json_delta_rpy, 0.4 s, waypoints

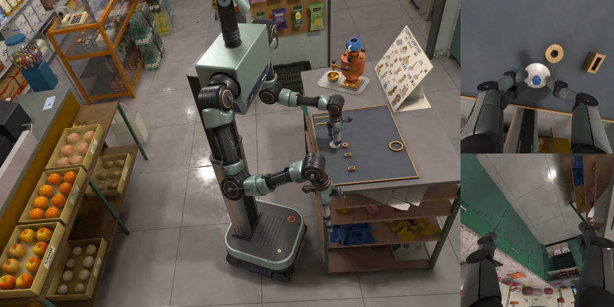R 520 -350 1143, 29 0 -96, 0 100 0, 126, tips 0 -75 146, 12 74 147, -12 74 147. L 389 232 907, 0 1 -100, 53 -85 0, 28, tips 0 23 145, 12 -22 147, -12 -22 147. Base. Camera 682 -1104 2268, -41 58 -70, 90 40 -19

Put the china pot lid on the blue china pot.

{"right": {"position": {"x": 0.0, "y": 0.3, "z": 0.1}, "thumb": {"thumb_x": 0.0, "thumb_y": 0.1, "thumb_z": 0.0}, "index": {"index_x": 0.0, "index_y": -0.1, "index_z": 0.0}, "middle": {"middle_x": 0.0, "middle_y": -0.1, "middle_z": 0.0}}, "left": {"position": {"x": 0.4, "y": -0.1, "z": -6.7}, "rotation": {"roll": 0.0, "pitch": -0.1, "yaw": 0.0}, "grip": 0.19, "thumb": {"thumb_x": 0.0, "thumb_y": -4.0, "thumb_z": 0.0}, "index": {"index_x": 0.0, "index_y": 5.0, "index_z": 0.0}, "middle": {"middle_x": 0.0, "middle_y": 5.0, "middle_z": 0.0}}, "base": {"forward": 0.0, "left": 0.1, "turn_left": 0.0}}
